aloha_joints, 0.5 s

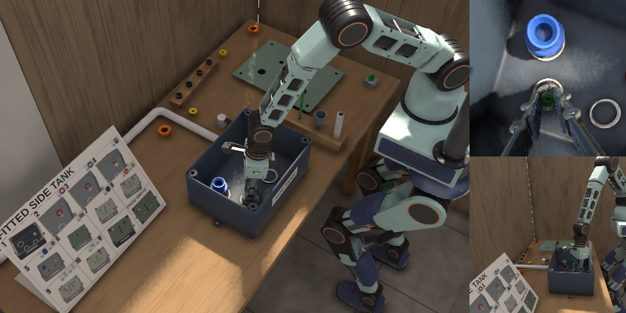R joints -53 51 -7 107 12 17 3, 366 356 60, 8 5 -100, 57 -82 1, 21. Torso joints 337. Base. Camera -113 1114 1324, 36 -52 -78, -82 -57 -1
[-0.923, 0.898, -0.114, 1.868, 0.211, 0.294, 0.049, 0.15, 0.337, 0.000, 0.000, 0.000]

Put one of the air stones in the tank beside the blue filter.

[-0.918, 0.919, -0.108, 1.860, 0.212, 0.279, 0.047, 0.25, 0.337, 0.000, 0.000, 0.000]
